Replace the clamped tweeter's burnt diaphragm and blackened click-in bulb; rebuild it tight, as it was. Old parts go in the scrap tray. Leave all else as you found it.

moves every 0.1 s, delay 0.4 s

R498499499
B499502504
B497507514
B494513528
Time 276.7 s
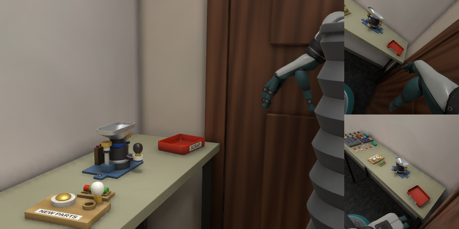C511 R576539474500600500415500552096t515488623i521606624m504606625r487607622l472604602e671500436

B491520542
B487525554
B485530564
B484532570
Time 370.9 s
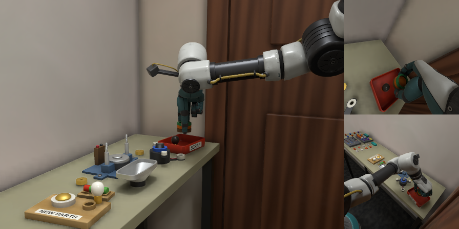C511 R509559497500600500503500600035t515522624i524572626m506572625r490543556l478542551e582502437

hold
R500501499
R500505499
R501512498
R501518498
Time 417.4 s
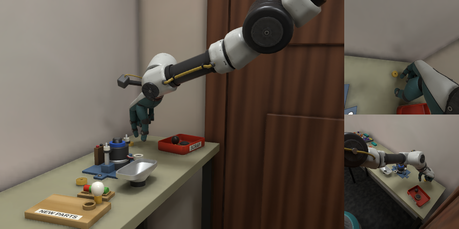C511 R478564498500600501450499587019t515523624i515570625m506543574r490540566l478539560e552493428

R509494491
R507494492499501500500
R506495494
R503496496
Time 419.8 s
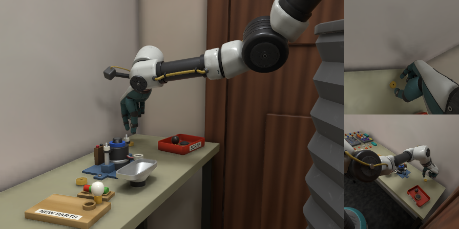C511 R469561503500600500454500589019t515523624i515570625m506543574r490540566l478539560e550500440

R501505499
R501511499
R501515499
R501517499
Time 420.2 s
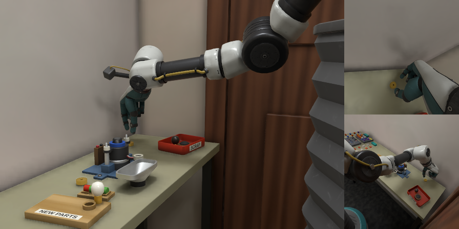C511 R469561503500600500454500589019t515523624i515570625m506543574r490540566l478539560e550500440

R501514499
R501509499
R501505498
R501502498
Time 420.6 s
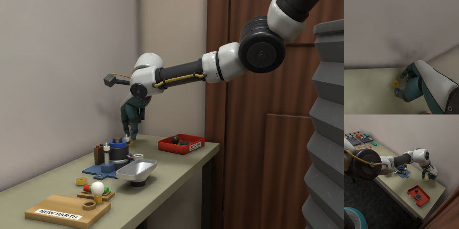C511 R469567503500600500454500589019t515523624i515570625m506543574r490540566l478539560e547500438

hold
hold
hold
Rt500505500i500496500
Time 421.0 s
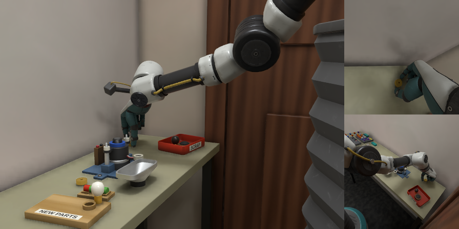C511 R469571503500600500454500589019t515523624i515570625m506543574r490540566l478539560e544499436

hold
Rt500505500i500496500
Rt500504500i500496500
Rt500504500i500496500
Rt500504500i500496500
Rt500501499i500498499
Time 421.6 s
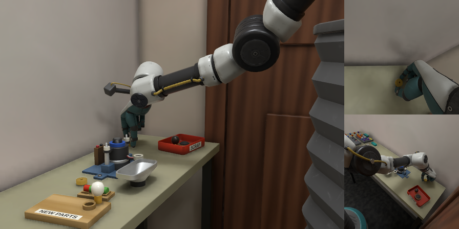C511 R469571503500600500454500589012t515528624i515567625m506543574r490540566l478539560e544499436

Rt501505498i501494498m500500498r500500499l501500499
Rt501510497i502490497m500500497r500500497l501500497
Rt501511497i501490497m500500497
Rm500500497r500500497
Ri501490497m500500497r500500497l500500498
Rt501511497m500500497l501500498
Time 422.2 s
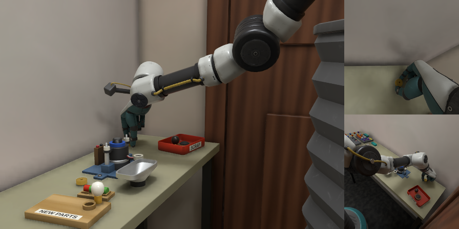C511 R469571503500600500454500589009t515529624i516564625m506543573r490540566l479539559e544499436

Rm500500497r500500497l501501498
Ri502489497m500500497r500500497l500501498
R501497499m500500497l500500498
R501494499m500500497r500501497l500500498
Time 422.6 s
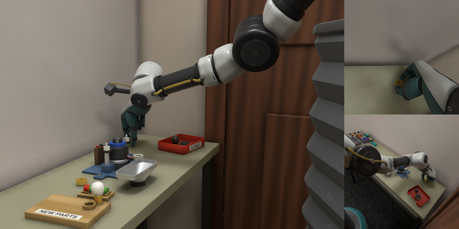C511 R469571503500600500454500589008t516530624i515564625m506544570r490540562l479539556e544499436

R501489498500499500500
R502483494500491500500m500501498l500501498
R502479488500483500500
R503478479500475500500m500501498r499501499
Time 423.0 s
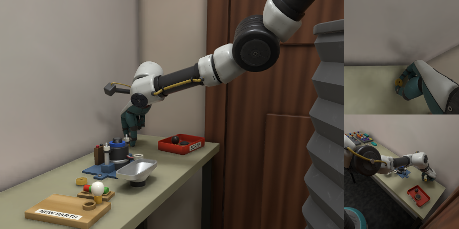C511 R469571503500600500454500589008t516530624i516564625m507544566r490540559l479540553e545499436

R503478470500470500500
R503480465500468500500
R503482464500468500500r500502499l500501500
R502483464500468500500
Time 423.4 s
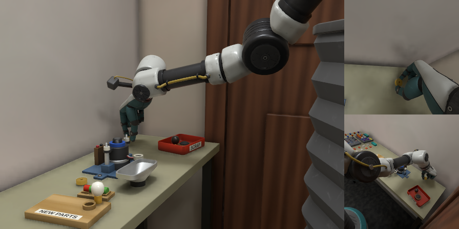C511 R469565500500600500440500580009t516530624i516564625m507545564r490541557l479541551e555502441

R502483464499468500500
R502483464499468500500
R502483465499468500500
R502485465499468500500
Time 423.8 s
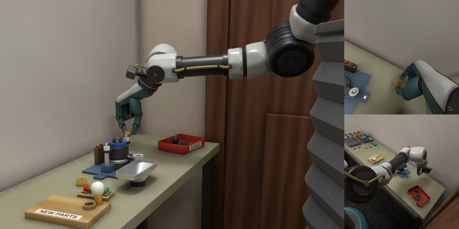C511 R470557486500600501411500546009t516530624i516563625m507545562r490543556l478542551e569502447

R502487467499471500500
R501494475500477500500
R501500484500485500500
R500502492499492500500
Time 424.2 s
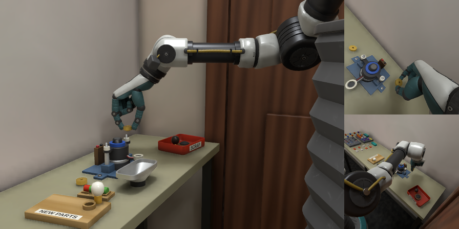C511 R471551471500600501400500502009t516530624i516563625m507545562r490543556l478542551e573498453

hold
hold
hold
hold
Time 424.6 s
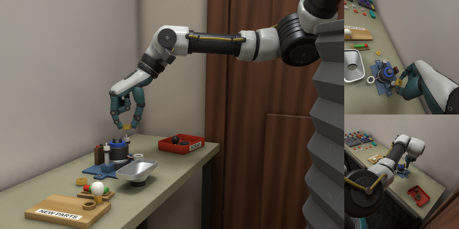C511 R472550462500600501404500473009t516530624i516563625m507545562r490543556l478542551e573497453

hold
hold
hold
R499499499
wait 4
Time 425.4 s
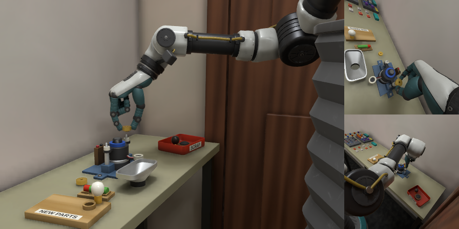C511 R472550462500600500404500472009t516530624i516563625m507545562r490543556l478542551e572497453

R501499499
R501501500
R500502500
R500502499
R500503499
R501504499
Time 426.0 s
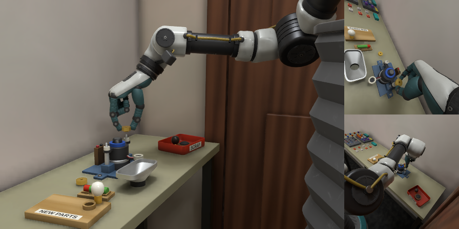C511 R472550462500600500404500472009t516530624i516563625m507545562r490543556l478542551e572497453

R501503499
R501503499
R500503498
R500502498
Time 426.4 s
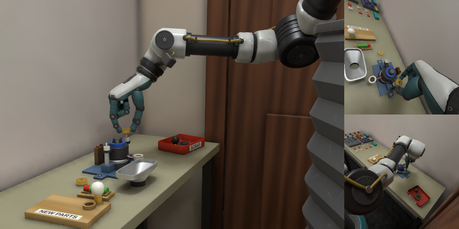C511 R471552463500600500404500472009t516530624i516563625m507545562r490543556l478542551e572498452

hold
hold
R501499499500517500500
R501500499500534500500
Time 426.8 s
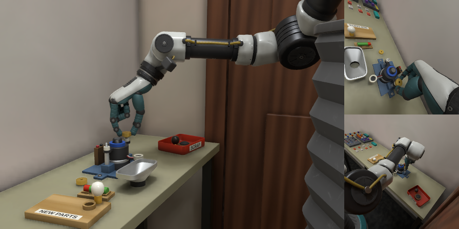C511 R471554462500600500404500472009t515530624i516563625m507545562r490543556l478542551e571499451

R501499498500543500500
R500499498500546500500
R499500499501548500500
R499499499501548500500
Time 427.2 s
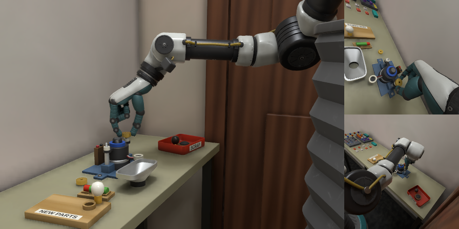C511 R472554463500600500401500487009t515530624i516563625m507545562r490543556l478542551e574502448

R499499498501549500500
R499499499501550500500t504512497i501490497
R499499499501538500500
R498499499501518500500
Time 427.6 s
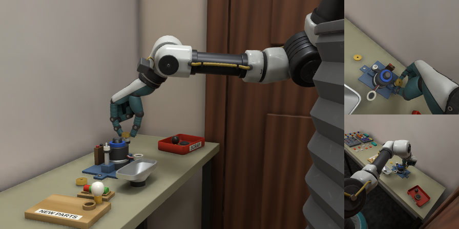C511 R472554463500600500413500549009t514530624i516563625m507545562r490543556l478542551e571511434

R499499499500505500500
hold
hold
R498499499t502509498i501494498
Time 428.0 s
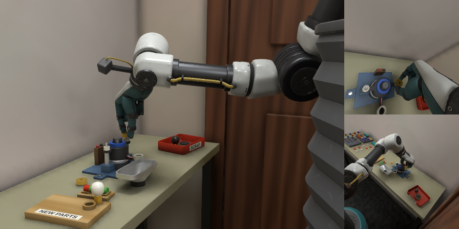C511 R472554462500600500455500589009t515530624i516563625m507545562r490543556l478542551e562514423

R498498499t500503500i500498500
Rt500499500i500501500
Rt500497500i500503500
R499500500i500503500
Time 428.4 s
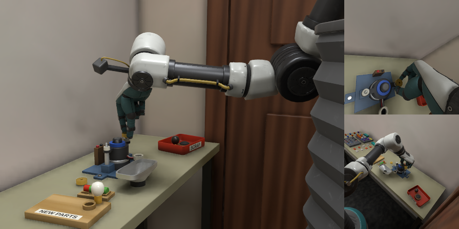C511 R472554462500600500456500590010t515529624i516563625m507545562r490543556l478542551e562514423

R500500498500499500500
R503499494500492500500i500501500
R507498491500485500500
R513498495501481500500t501499500i500501500m500499504r500498502l500498502
R518499500500481500500
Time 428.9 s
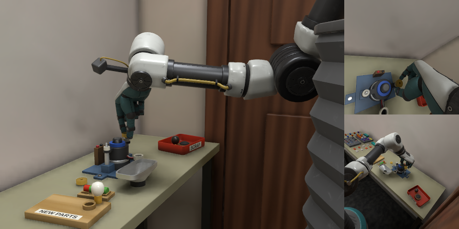C511 R471554463500600500456500590015t514526624i515566625m507545562r490543556l478542551e561514423

R519499498500481500500t500499500i500494499r500499502
R516499493500480500500i501492499r500500501l501500501
R509498488500480500500i501492499r500500501
R501498486499481500500i502492499r500500501
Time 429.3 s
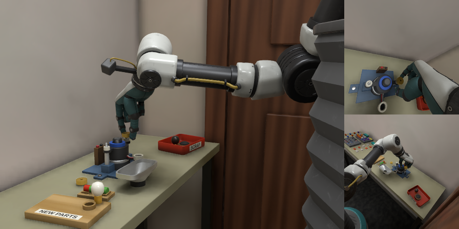C511 R475554461500600501439499579018t515526624i515573626m507544564r490542557l478541552e571514428

R493498487499481500500i501497500m500500501r500500501l500500501
R489499492500480500500i500501500r500500501
R487500499500480500500i499503500m500500502r500500502l500500502
R488500506500481500500i499504500m500499503r500499504l501499503
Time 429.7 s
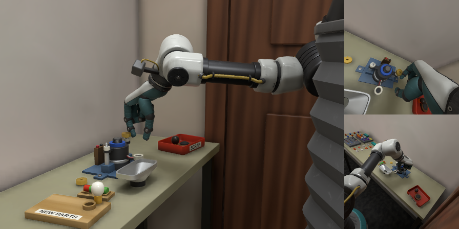C511 R480554458500600501419499559014t515525624i515565625m507544566r490542559l478540553e580512434

R491499513500482500500i499505501m500499503r500499503
R496498518500484500500i499506501m500500502r500500502l500500502
R503498521501490500500m500500502r500500501l500500501
R511499519i499501500m500501501
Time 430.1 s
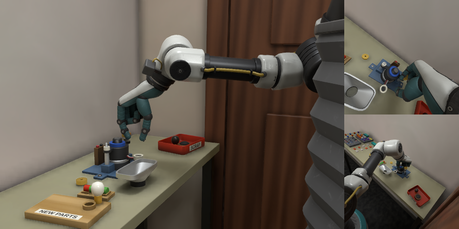C511 R476555456500600500406500534014t515525624i516563624m507544567r490541560l478540555e578509438

R516499510
R518498500i500495500
R514498490i500494500
R509499483i501492499
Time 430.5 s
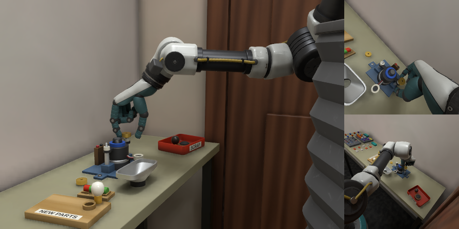C511 R474555463500600500401499515018t515525624i515574626m507543570r490541563l478540557e579503447

R500499478i502491499
R491499477499499500500i501495499
R484499488i501500500
R482500499i500502500m500500501
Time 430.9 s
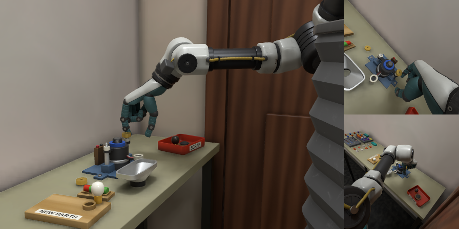C511 R481555464500600501401500516018t515525624i514573626m507544571r490541563l478539558e585501449

R486500509i499503500m500500502r500500501l500500501
R493499516i499506501
R502498519
R511499520i498504501
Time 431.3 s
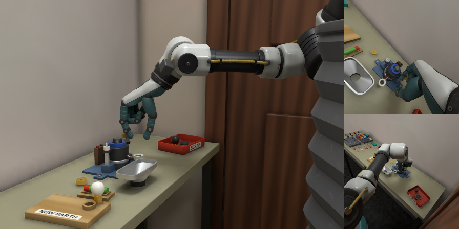C511 R477554457500600500401500516014t515525624i516564624m507544571r490541563l478539558e580506443

R517500510
R518499500i499495499
R514498489i500495499
R508498482i501493499
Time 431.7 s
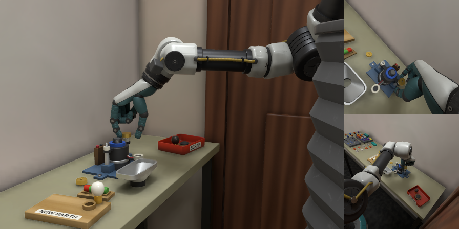C511 R474554462500600500401500515019t515525624i515573626m507544573r490541564l478539558e579503447

R499498478
R491499479i500498500
R484500489i500502501
R482500499i500503501
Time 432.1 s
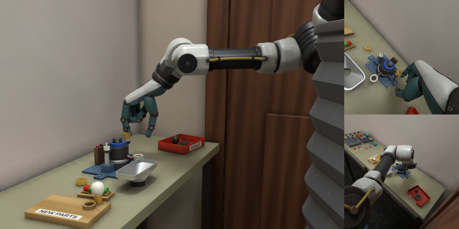C511 R481555464500600501401500516017t515525624i514571625m507544573r490541564l478539558e585501449

R486499509i499504501
R492499516i499507501
R501499519
R510500519i498502500
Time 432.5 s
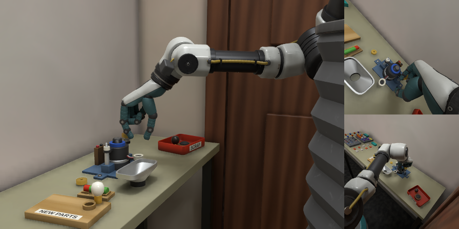C511 R477555457500600500401500516013t515525624i516563624m507544573r490541564l478539558e580506443

R517499510
R518498500i500496499
R514498489i501496499
R508498483i501495499
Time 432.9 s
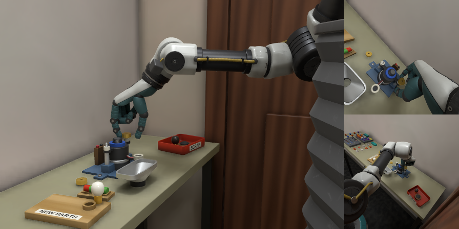C511 R474555463500600500401500515019t515525624i515573626m507544573r490541564l478539558e579503447

R499499479
R490499480500498500500i500499500
R485500490500492499500i500502501
R484500501500485499500i500504501
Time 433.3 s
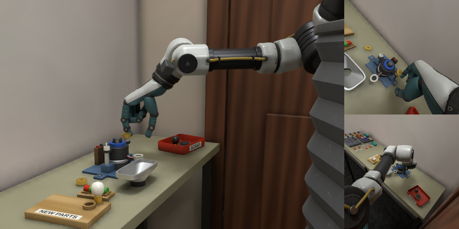C511 R481555463500600501401500516017t515525624i514570625m507544573r490541564l478539558e585502449

R487499511500481500500i500504501
R489499516500480500500i499505501
R490497513500481500500i499505501
R491496507500481500500
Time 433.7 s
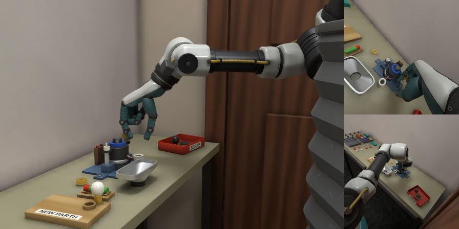C511 R477555457500600500400500509014t515525624i515565625m507544573r490541564l478539558e580504446

R494496500500483500500i499499500
R497497498501485501500m499500501r500500501
R499497498500491501500i500499499l501500501
R500497498500497500500
